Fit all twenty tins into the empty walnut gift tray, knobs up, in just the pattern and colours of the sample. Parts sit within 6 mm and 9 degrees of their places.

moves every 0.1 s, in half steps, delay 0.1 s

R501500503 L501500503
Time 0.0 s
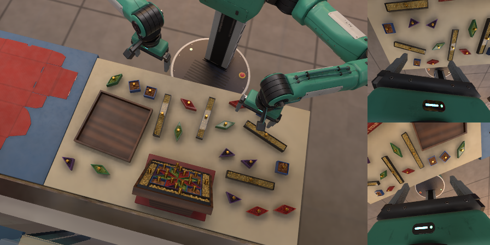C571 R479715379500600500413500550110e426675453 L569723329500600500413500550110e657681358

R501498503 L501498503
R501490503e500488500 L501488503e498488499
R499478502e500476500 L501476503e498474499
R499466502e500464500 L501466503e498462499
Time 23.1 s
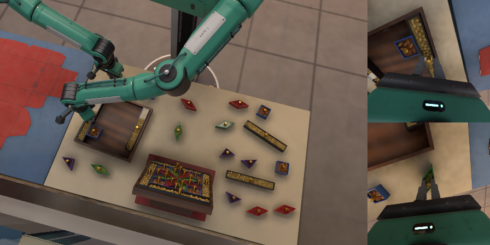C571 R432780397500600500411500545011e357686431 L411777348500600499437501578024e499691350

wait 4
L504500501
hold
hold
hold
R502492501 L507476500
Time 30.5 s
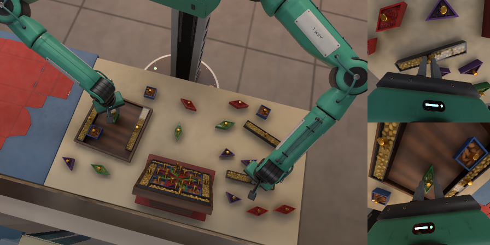C571 R436777355500600501408500460024e370679402 L580778283500600500428500570011e628670343

R499480504 L466430545e524468518
R504480505 L446450560500502500500e512476508
R511480509499502502500 L431478572e499488497
R517484514500504500500e503490492 L423494577
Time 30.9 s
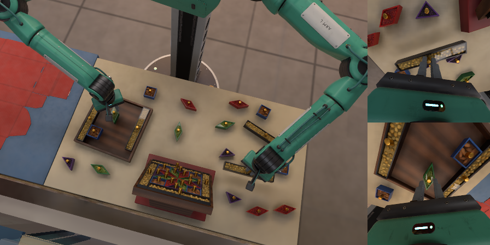C571 R436773355500600500408500460024e369676402 L573764291500600499429500570011e633663346

R522488517500504500500 L422498575500502500500
R528494523500506500500 L417500575
R530496524500506500500 L413502570500502500500
R530498524500506500500 L411500563
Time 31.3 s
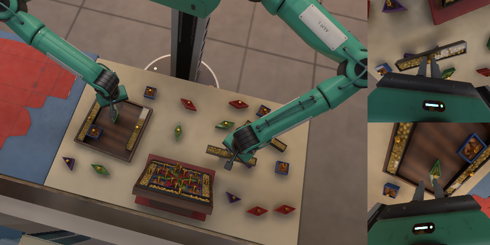C571 R441770358500600500407500464024e370675401 L556763307500600499429501571011e629664343

R528500523500506500500 L408500559502502501500
R530500524500506500500 L406500556e439512458
R531500523500506500500 L402502551499502502500e427512454
R532502524500506500500 L399500544
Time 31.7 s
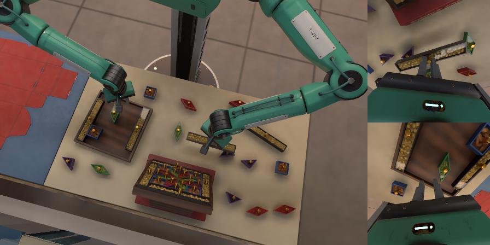C571 R447769363499600500405500468024e372677399 L536763320500600500430500572011e618668335

R530502524500506500500 L400500540500502500500
R530502524500506500500 L397500533500504500500
R531502523500506500500 L394500526e400518466
R531502523500508500500 L391500520e396514470
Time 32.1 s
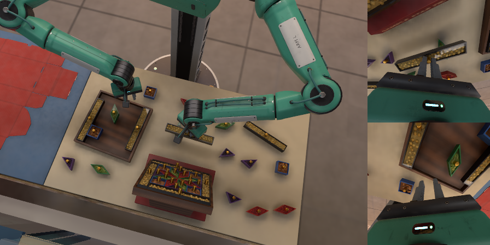C571 R453769367499600500404499472024e375680397 L516763328500600500431500573011e599672326

R530500524500508500500 L391500512499502502500e396514477
R531500525498506499500 L393500506e398514483
R532502524498506499500 L392500501502502501500e397512490
R531502523500506500500 L393500495502502501500
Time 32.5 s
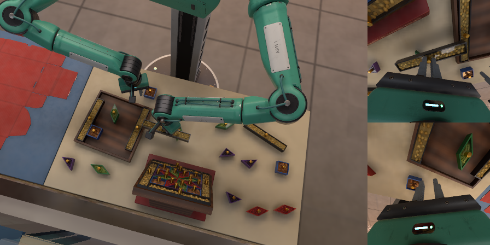C571 R461769372500600500403500478024e378683395 L490763331500600499432500574011e576676320

R531502523500506500500 L394500490499502502500
R531504523500506500500 L396500484
R529504521500506500500 L394498479499502502500
R526506519500504500500 L398498474e401504516
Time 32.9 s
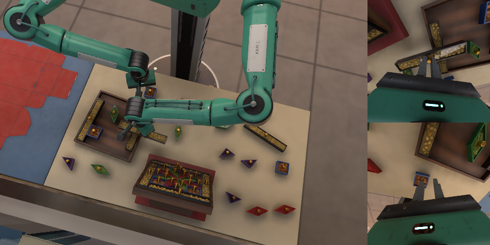C571 R467770377499600500402499483024e382686393 L466763329500600500433500574011e554679321

R522508517500504500500 L398500469499502502500e402502522
R521510516500504500500 L400500466e400504528
R517514514 L408504466497502501500
R511514509500502500500 L427510469497502501500
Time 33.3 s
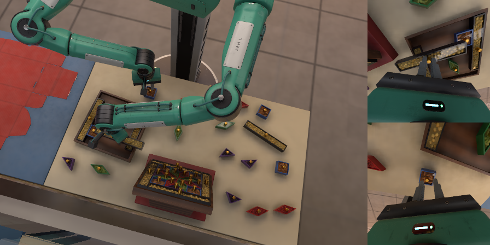C571 R472771380499600500401499486024e386690391 L443763322500600501434499575011e532680326

R506514506 L449516476
L474512485
hold
R502502501
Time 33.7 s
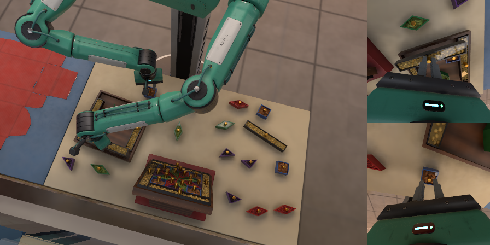C571 R474774382499600500401500487024e387692391 L431766317500600500435500576011e519683332

hold
hold
hold
L504500501
hold
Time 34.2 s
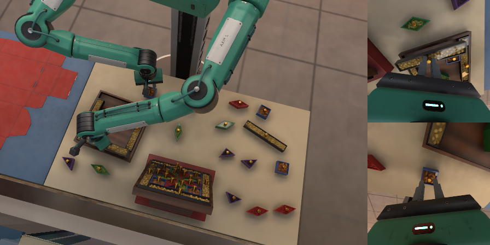C571 R474774382499600500401500487024e387692391 L431766317499600499435500576011e519683332

hold
L502500501
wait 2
R502504501 L502502501
R502508501 L502506501502500501500
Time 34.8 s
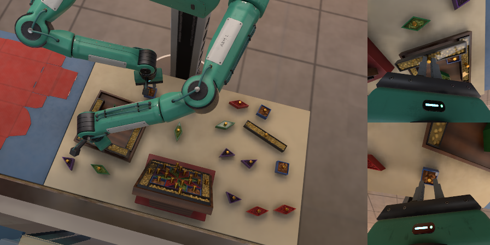C571 R474774382499600500401500487024e387692391 L431766317499600499435500576011e519683332

R499512502 L503510502
R499512502 L503512502
R499512502 L502510501
R499510502 L501510503
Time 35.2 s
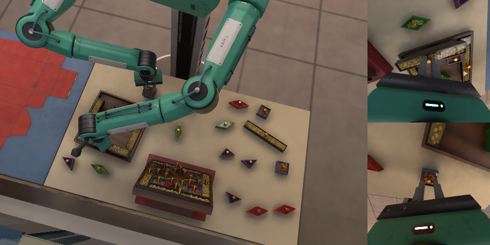C571 R473776382499600500401499487024e387693391 L432768317499600500435499576011e519684332

R501508503 L502510501
R502506501 L502510501
R502506501 L502510501
R502506501 L501512503
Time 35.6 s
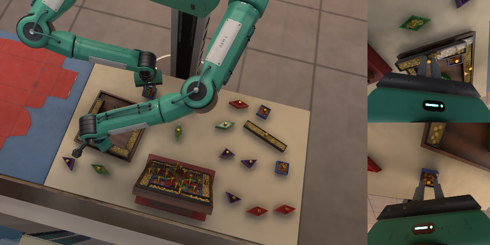C571 R473777382499600500401500487024e387694392 L431770317499600500435499576011e519686333

R502508501 L501512503
R502508501 L501512503
R502506501 L502510501
R501506503 L502510501
